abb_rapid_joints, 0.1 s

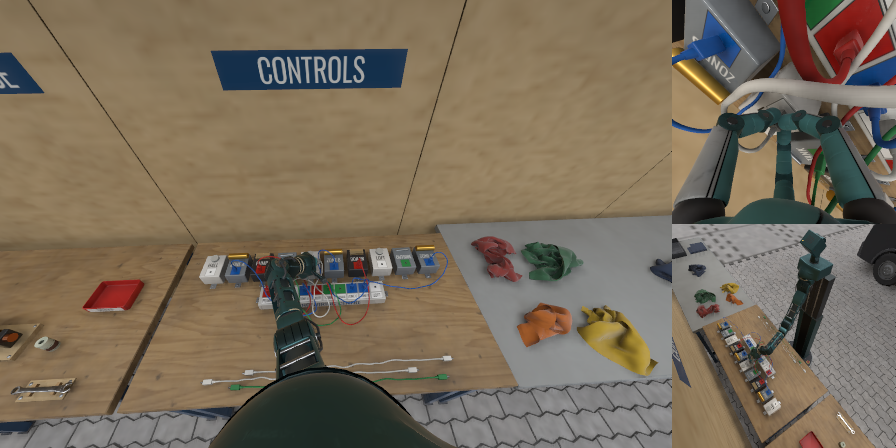R joints -14 30 52 -59 -68 -63, 645 16 80, 48 -11 -87, -18 96 -22, 3, tips 0 -13 151, 1 1 145, -13 7 151. Torso joints 829. Base. Camera 109 -13 876, 69 -11 -72, -16 -99 0
MoveAbsJ [-13.9,29.9,52.3,-59.1,-68.2,-63.4], vmax, fine, tool0;
g_MoveTo 2.8;
Set_thumb [0.0,-13.0,151.3];
Set_index [1.2,0.7,145.0];
Set_middle [-12.8,7.4,151.4];
Set_torso [829.2];
Set_base [0.0,0.0,0.0];

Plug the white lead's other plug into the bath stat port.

MoveAbsJ [-13.8,29.8,52.7,-58.7,-68.4,-64.0], vmax, fine, tool0;
g_MoveTo 11.3;
Set_thumb [0.0,-20.0,152.3];
Set_index [17.2,9.7,152.0];
Set_middle [-16.8,9.4,152.4];
